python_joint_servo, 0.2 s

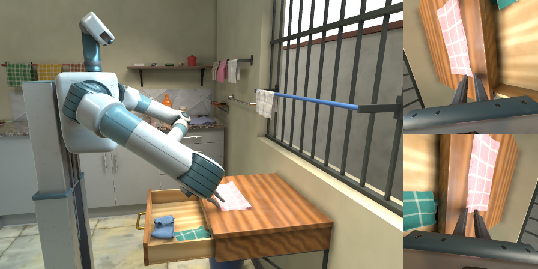R joints 64 34 -109 131 8 -93 17, 528 -130 856, 70 0 -72, 72 -1 70, 19. L joints 64 29 -111 132 8 -99 19, 506 101 854, 70 0 -72, -72 1 -70, 18. Torso joints 771. Base. Camera 303 -1086 1372, 16 96 -23, 99 -16 -1
right.servo_j([1.113, 0.600, -1.895, 2.295, 0.145, -1.630, 0.292])
right.gripper.move(0.019)
left.servo_j([1.113, 0.508, -1.936, 2.309, 0.147, -1.720, 0.330])
left.gripper.move(0.018)
torso.move(0.771)
base.move(0.000, 0.000, 0.000)

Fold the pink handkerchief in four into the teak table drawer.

right.servo_j([1.152, 0.602, -1.816, 2.321, 0.303, -1.647, 0.333])
right.gripper.move(0.022)
left.servo_j([1.192, 0.507, -1.889, 2.335, 0.337, -1.703, 0.239])
left.gripper.move(0.022)
torso.move(0.772)
